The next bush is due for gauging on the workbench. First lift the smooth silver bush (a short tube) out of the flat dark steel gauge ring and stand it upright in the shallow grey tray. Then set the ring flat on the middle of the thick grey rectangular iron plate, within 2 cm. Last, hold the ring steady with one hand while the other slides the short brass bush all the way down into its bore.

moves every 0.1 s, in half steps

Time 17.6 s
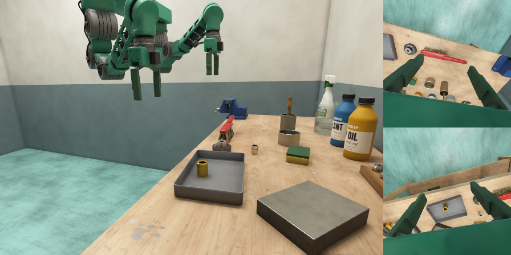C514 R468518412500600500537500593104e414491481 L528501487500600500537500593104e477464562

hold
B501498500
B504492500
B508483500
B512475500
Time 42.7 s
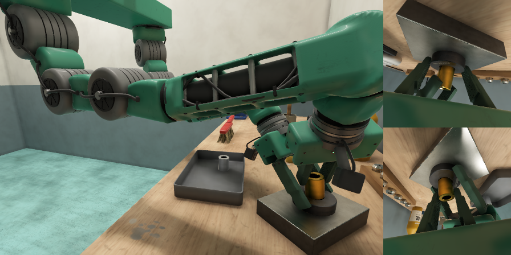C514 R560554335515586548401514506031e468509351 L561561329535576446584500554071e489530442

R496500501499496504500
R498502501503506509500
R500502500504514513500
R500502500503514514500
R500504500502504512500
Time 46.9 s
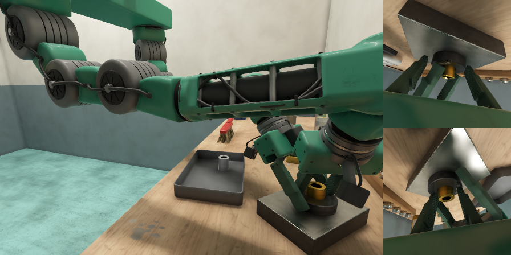C514 R560559334506586550401500512044e474506349 L561561329535576446584500554085e489530442

R498504501 L499498503
R497486492 L493482511
R496464482 L486464522
R497434472 L480442530
R497420467 L477430533
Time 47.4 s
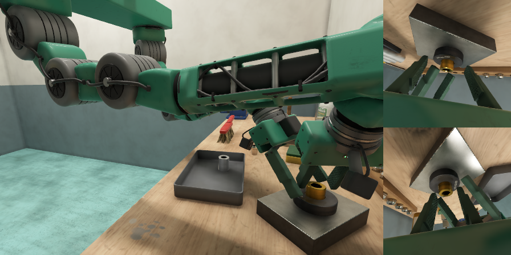C514 R560552331506586550401500512044e474503347 L559554333535576446584500554085e487531444

R498418469 L479424532
R498426475 L484432527
R497444484 L487446519
R498458488e502476493 L492462513
R498480494e501490497 L496480506
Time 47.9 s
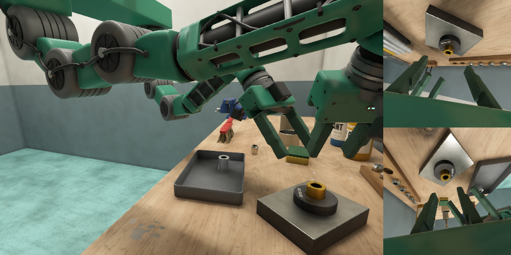C514 R559536326506586550401500512044e475492343 L555539339535576446584500554085e486531445

R499492498e502496499
Re500500500 L500498500
hold
hold
hold
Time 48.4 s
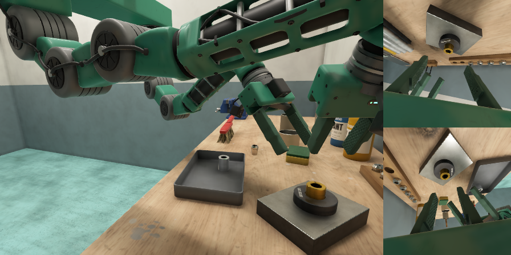C514 R559535325506586550401500512044e475491343 L555538339535577446584500554085e487531445

hold
hold
hold
hold
hold
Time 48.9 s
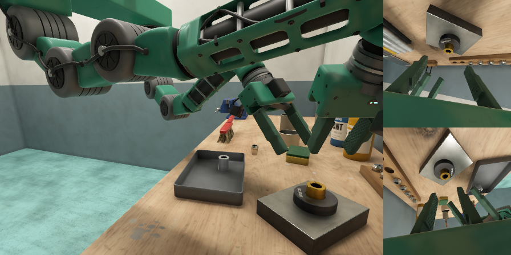C514 R559535325506586550401500512044e475491343 L555538339535577446584500554085e487531445

done
